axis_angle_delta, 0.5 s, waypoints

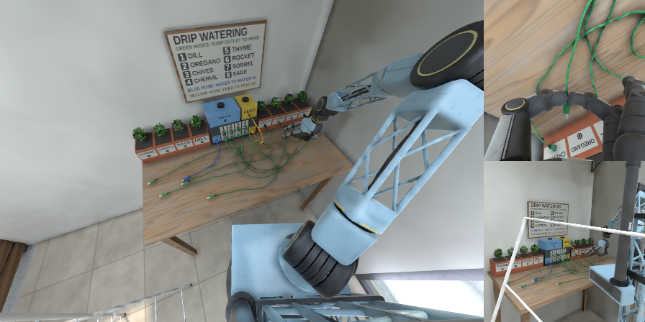R 713 -187 876, 19 13 -97, 26 95 18, 0, tips 0 -7 157, 30 109 169, 0 15 159, -30 108 169. Base. Head -2 54. Camera 13 201 1605, 59 -2 -81, -3 -100 0

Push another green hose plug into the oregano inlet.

position: 9.7 -1.8 -1.6; rotation: 0.26 0.05 0.96 29.9; thumb: 0.0 0.7 -0.4; index: 0.0 -0.8 0.5; middle: 0.0 -1.2 -0.6; ring: 0.0 -0.8 0.4
base: 0.0 0.0 0.0
